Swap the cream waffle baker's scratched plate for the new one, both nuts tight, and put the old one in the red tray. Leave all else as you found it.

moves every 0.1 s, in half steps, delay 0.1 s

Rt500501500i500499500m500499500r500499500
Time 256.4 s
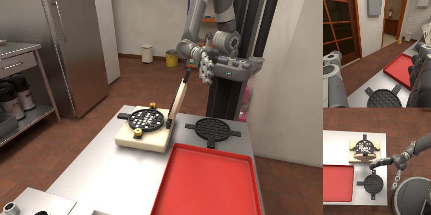C531 R562560417545508411411501455152t500408676i530590678m500590678r470590678e561466510

R498500511508502491500t500509500i500491500m500491500r500491500
R494502524520504477500t500512500i500488500m500488500r500488500
R487504546532508473500t500511499i500489499m500489499r500489499
R479508565540510476500t500508499i500490499m500490499r500490499
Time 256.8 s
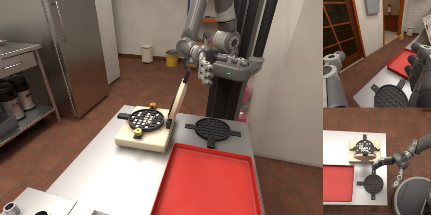C531 R560561423543515411411520460136t500419676i530578678m500578678r470578678e567463514

R463508571547514483500t500507500i500489500m500489500r500489500
R442510570554518487500t500506500i500488500m500488500r500488500
R429510561556522491500t500507500i500488500m500488500r500488500
R421510548556526498500t500507499i500488500m500488500r500488500
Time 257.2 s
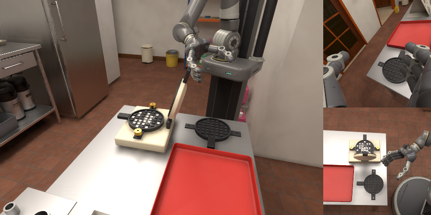C531 R548563438534543417410541485114t500426676i530564678m500564678r470564678e583459524

R420510538555528503500t500508499i500488500m500488500r500488500
R424508532553530506500t500509500i500488500m500488500r500488500
R425508527551532510500t500510500i500488500m500488500r500488500
R433506523546532513500t500511500i500488500m500488500r500488500
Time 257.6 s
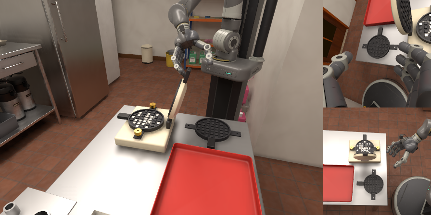C531 R529567447512577438410536526087t500437676i530548678m500548678r470548678e593459527

R440506518541530517500t500511500i500488500m500488500r500488500
R446506517540528519500t500511500i500488500m500488500r500488500
R446508517538530518500t500510500i500489500m500489500r500489500
R444508516533532519500t500512500i500495500m500495500r500495500
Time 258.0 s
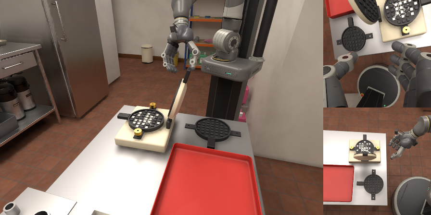C531 R516569451490592462417514554062t500449676i530534678m500534678r470534678e595459527

R443508518530530520500t500512500i500496500m500496500r500496500
R439510520525534516500t500512500
R429514521517540514500t500507500i500499500m500499500r500499500
R434516521507542507500t500502500i500498500m500498500r500498500
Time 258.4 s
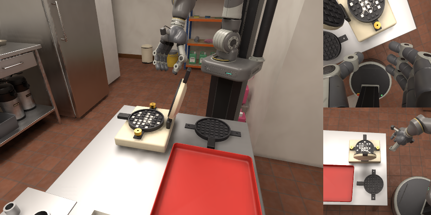C531 R503571456475595480432497573049t500460676i530532678m500532678r470532678e589459523

R449512517499542502500t500503500i500499500m500499500r500499500
R467506510497532498500
R486502503498516499500t500506499i500498500m500498500r500498500
Rt500501500i500501500m500501500r500501500
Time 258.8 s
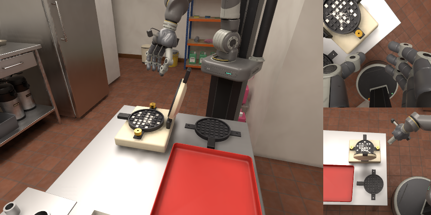C531 R495573458472595485450499587045t500463676i530531678m500531678r470531678e583459522

R502500501t500504499i500499500m500499500r500499500
Rt500502500i500501500m500501500r500501500
Ri500501500m500501500r500501500 B504500503
B517500510
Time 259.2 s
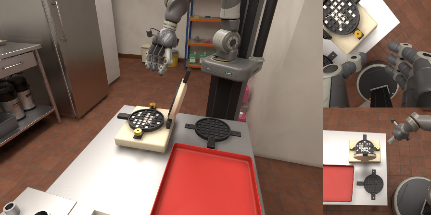C531 R495573458471595485450498587042t500466676i530531678m500531678r470531678e583459521

B532501519
B540501526
B539501524
R502498501 B530501518
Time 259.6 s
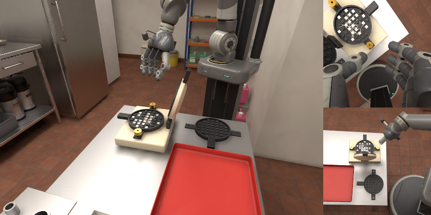C531 R491573436472595483444498583042t500466676i530532678m500532678r470532678e574459508

B515500509
hold
hold
hold
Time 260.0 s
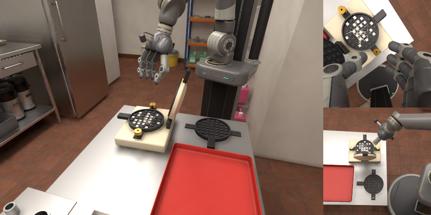C531 R490573434472595483443498582042t500466676i530532678m500532678r470532678e572459504

hold
R500514500494524495500
R498530499489550489500
R497538498488564483500
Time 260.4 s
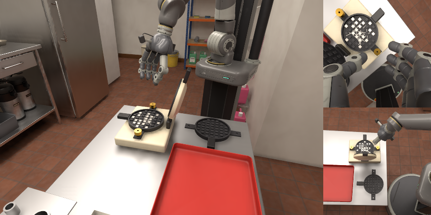C531 R490576434474595484460504591042t500466676i530532678m500532678r470532678e570460503

R496536499490574477500
R497536498497578472500
R495538496502580468500
R494538495506580469500
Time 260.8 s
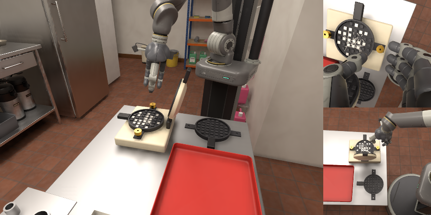C531 R490585433487599493520509598042t500466676i530532678m500532678r470532678e558463497

R494536498511580473500
R497538498510572480500
R498536499507558488500
R500520500505532494500
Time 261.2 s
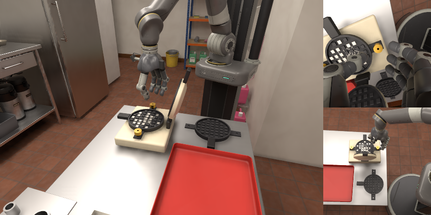C531 R489593433503600504571495571042t500466676i530532678m500532678r470532678e546468488

R500506500501510498500
R500500500
hold
hold
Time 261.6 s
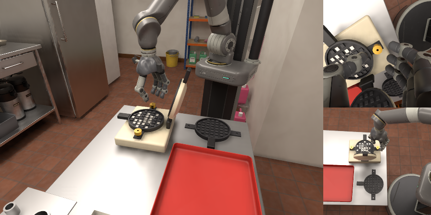C531 R489594433504600504572495569042t500466676i530532678m500532678r470532678e546469487

hold
R500514500
R502530501
R502538501
R502534501e480510497
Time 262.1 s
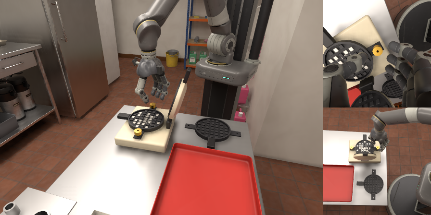C531 R489598433504600504572495570042t500466676i530532678m500532678r470532678e543470485

R502528501e483508499
R499522502
hold
hold
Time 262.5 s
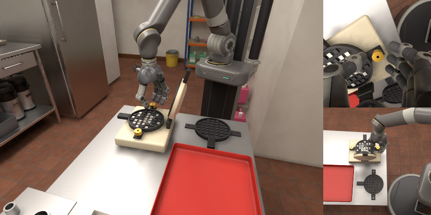C531 R489603434503600504572495570042t500467675i530532678m500532678r470532678e541471485

Rt500499501
Rt500503501i500496500m500496500r500496500
Rt500511500i500488500m500488500r500488500
Rt500503500i500498500m500498500r500498500
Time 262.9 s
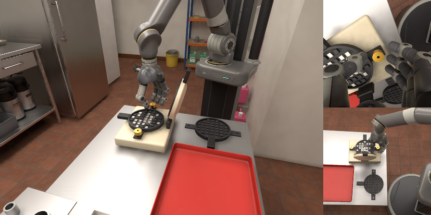C531 R489603433503600503572496570036t500469676i530528678m500528678r470528678e541471485

R502506501t500507498i500497499m500497499r500497499
Rt500507498i500498499m500497499r500498499
R502504501t500508498i500495499m500495499r500495499
hold
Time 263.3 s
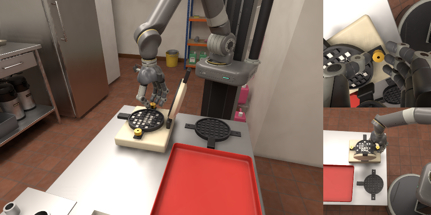C531 R489604433503600503572495570025t500477674i530524677m500525678r470524677e541472485

Rm500496499
Rt500504500i500498500m500495500r500498500
Rm500495499
Rt500504499
Rt500505499i500498500m500494499r500498500
hold
R500502500500492500500
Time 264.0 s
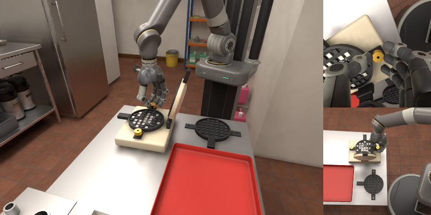C531 R489604433503600504571495570023t500478675i530519677m500525678r470519677e541472485

R500502500500452500500i500499500m500493499r500499500
R501502498500408500500i500499500r500499500
R502502497500390500500
R504502498500386500500t500504499i500499500m500492498r500499500
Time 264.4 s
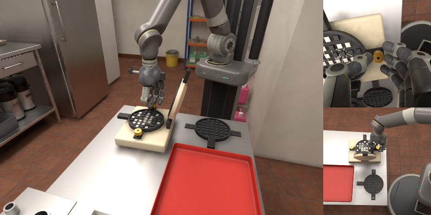C531 R489604433501600505522495597022t500479675i530519677m500525679r470519677e540472486

R503502500500386500500e488500521
R504502501500388500500
R503502502500390500500
R502502501501390498500
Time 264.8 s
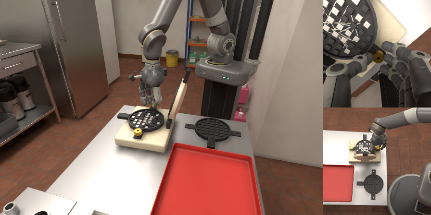C531 R490604433496600504440495580022t500479675i530518677m500525679r470518677e538471491

R500502503501394498500e485502526
R499502504500396500500
R499502504500396500500
R498502503500398500500
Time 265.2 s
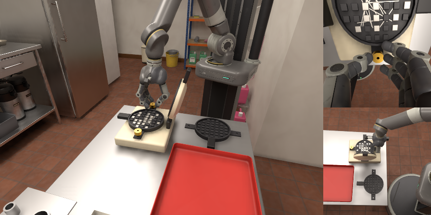C531 R490604434495600501401495512022t500479675i530518677m500524679r470518677e536471496

R498502503498398499500e480506532
R498502503498396499500
R496502502500398500500
R496502502500400500500e471514533
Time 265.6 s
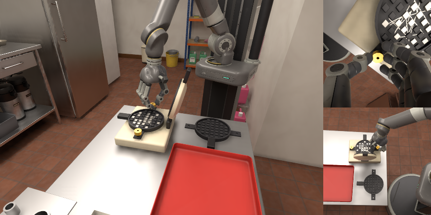C531 R490604434496600497421495439022t500478675i530518677m500524679r470518677e532473503

R494502501500400500500
R494502501500400500500
R494502501500402500500e460526538
R494502501500402500500t500506498i500499500r500499500
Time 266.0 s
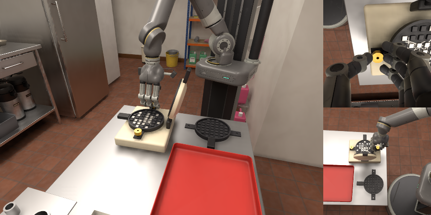C531 R490604435500600495495495400022t500478675i530518677m500524679r470518677e524477510

R494502498500402500500e462530532
R495502496500402500500
R494502498498402499500
R495502496498402499500
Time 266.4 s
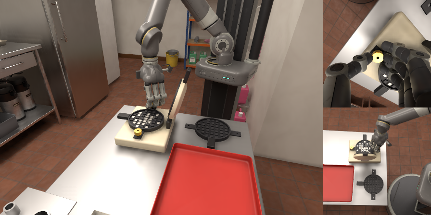C531 R489604435504600496564495424022t500479675i530517677m500524679r470517677e517483516

R497502495499402502500e469528514
R497502495499402502500
R497502495500400500500
R498502496500400500500
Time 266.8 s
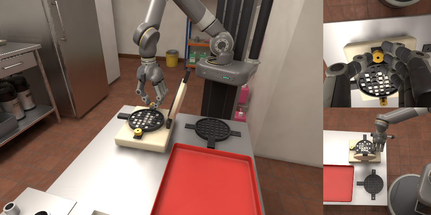C531 R489604434505600499599495489022t500479675i530517677m500524679r470517677e511488518

R501502496500402500500e473532509
R502502497500402500500e453560527
R502502497500414500500t500504499m500495499e447574532
R502502497500452500500t500501500m500499500
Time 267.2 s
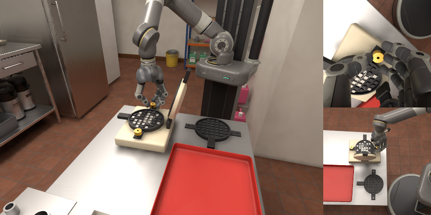C531 R489603434505600502587495549022t500479675i530517677m500524679r470517677e503500523

R501502498t500499500i500501500m500501500r500501500
Rt500497500i500503500m500502500r500503500
Rt500496500i500504500m500504500r500504500
Rt500495500i500507500m500505500r500507500
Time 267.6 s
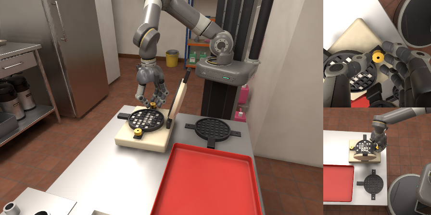C531 R489604434505600503584495554027t500476675i530519677m500527679r470519677e502501523

Rt500495501i500507501m500502500r500507501
Rm500499499
Rt500496501i500503501r500503501
Rt500495501i500502500r500502500
R500498500500512500500t500495501
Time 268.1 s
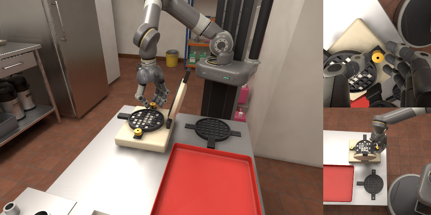C531 R489604434505600503584495554031t500474675i530526678m500528678r470526678e502501523

R503494500500554500500t500494501i500501500r500501500e534452483
R503490500500590500500e568412459
R503492500500602500500t500499500e578408449
R499496502500604500500t500501500e569430455
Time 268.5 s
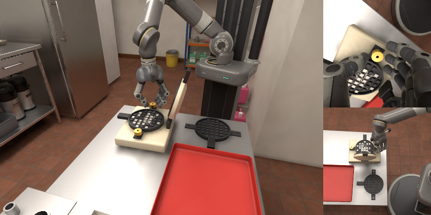C531 R490602434505600501599495509036t500468676i530527678m500528678r470527678e514486516

R498498503500602500500t500502500e557450463
R499498502499600502500
R500498500499600502500
R502500501500602500500
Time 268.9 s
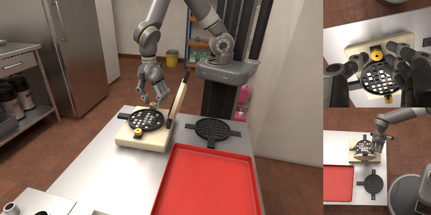C531 R489602434503600497576495435034t500470676i530527678m500528678r470527678e524477509

R502502501500602500500
R500500500500600500500
R500498500500598500500
R502500501500598500500
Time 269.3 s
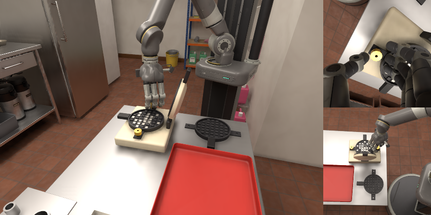C531 R489602434500600495507495400034t500470676i530527678m500528678r470527678e531473503

R503500500500596500500e523488480
R501500498500596500500
R500500500499598502500
R500500500499596502500
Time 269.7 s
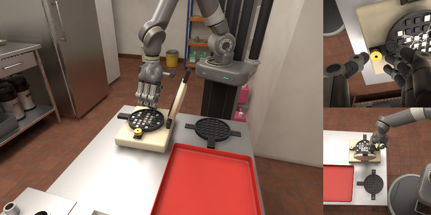C531 R489602434497600496437495423034t500470676i530527678m500528678r470527678e537470498

R500498500500596500500
R500498500500596500500
R500500500500596500500e510498480
R501500498500598500500
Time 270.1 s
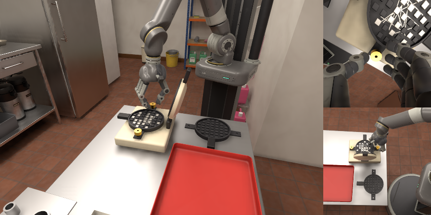C531 R489602434495600499401495487034t500470676i530527678m500528678r470527678e541470493

R498500499500600500500
R501500498500602500500
R500500500500602500500
R500500500500602500500
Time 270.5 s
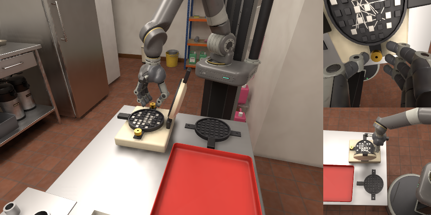C531 R489602434497600503427495568034t500470676i530527678m500528678r470527678e543470488

R500500500502604501500e502504484
R498506499502606501500
R498512499500604500500t500503500i500498500m500497500r500498500
R500510497500570500500t500505500i500496500m500495500r500496500
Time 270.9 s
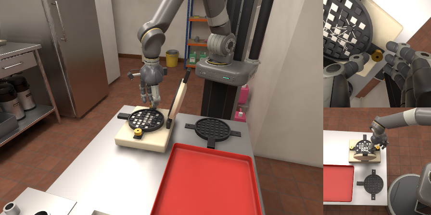C531 R489603434500600505490495599034t500470676i530527678m500528678r470527678e543471483

Rt500505500i500496500m500495500r500496500
Rt500505500i500496500m500499500r500496500
Rt500501500i500501500m500499499r500501500
Rt500502499i500500499m500497499r500500499
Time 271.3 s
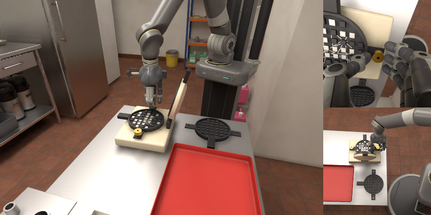C531 R489603433501600505511495599026t500476676i530523678m500526678r470523678e544471483

R502504501500500500500t500505498i500499499m500495498r500499499
Rt500506498i500497499m500495499r500497499
Rm500495499
hold
Rm500495499
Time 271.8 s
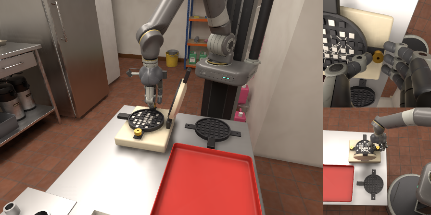C531 R489604433500600504511495599023t500478675i530520677m500525678r470520677e544471483

Rt500504499i500499500r500499500
hold
Ri500499500m500494499
Rr500499500
R500502500500494500500i500499500
R503502500500460500500t500505499
R504502501500416500500
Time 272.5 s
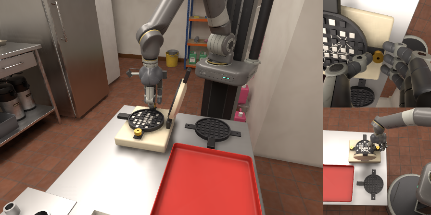C531 R489604433499600504490496599022t500479675i530520677m500525678r470520677e543471483

R503502502500394500500m500493498
R503502502502390501500i500499500r500499500
R503502502502392501500e489498524
R502502504501392498500
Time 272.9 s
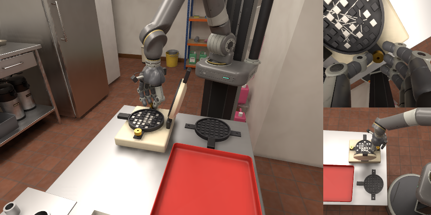C531 R490604434496600503420495560022t500479675i530519677m500524678r470519677e542470488

R500502503501392498500
R500502503500394500500
R499502504500398500500
R499502504500400500500
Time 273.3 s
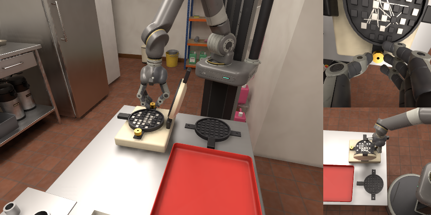C531 R490604434495600500400495495022t500478675i530519677m500524678r470519677e540470492

R498502503500400500500
R498502503500402500500e475506531
R498502503500402500500
R496502502498402499500
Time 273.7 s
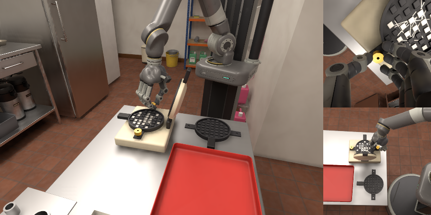C531 R490604435496600496431495428022t500478675i530519677m500524678r470519677e536471499

R496502502500402500500
R494502501500400500500
R496502499500398500500
R496502499500398500500e464522530
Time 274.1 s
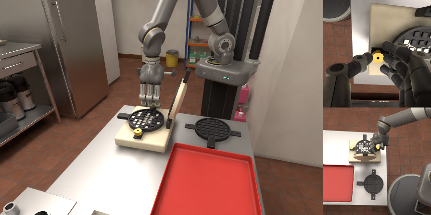C531 R490604435500600495499495400022t500478675i530519677m500524678r470519677e530473504

R496502499500396500500
R496502499500396500500
R497502498500398500500e458530528
R497502498500398500500
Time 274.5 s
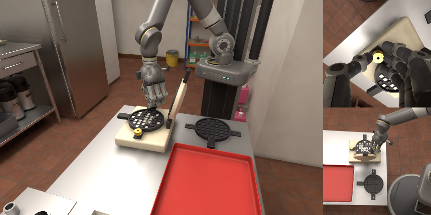C531 R489604435504600496570495429022t500478675i530519677m500524678r470519677e522479510

R498502496500396500500
R498502496500396500500
R498502496500398500500e470526512
R501502496500398500500
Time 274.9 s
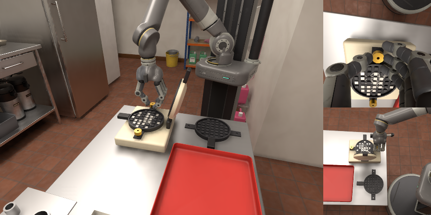C531 R489604434505600500599495509022t500479675i530519677m500524678r470519677e516484514

R502502497500394500500e454548530
R504502498500390500500e429584551
R501502498500414500500t500503499m500497499e438580543
R501502498500458500500t500501500m500501500
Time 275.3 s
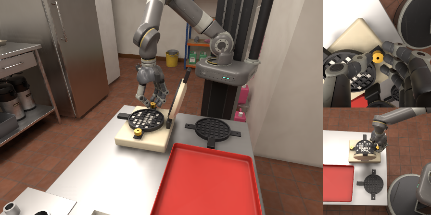C531 R489604434504600503574495567023t500478675i530519677m500524678r470519677e504498521

Rt500499500i500502500m500502500r500502500
Rt500497500i500503500m500503500r500503500
Rt500496500i500505500m500504500r500505500
Rt500496500m500503500
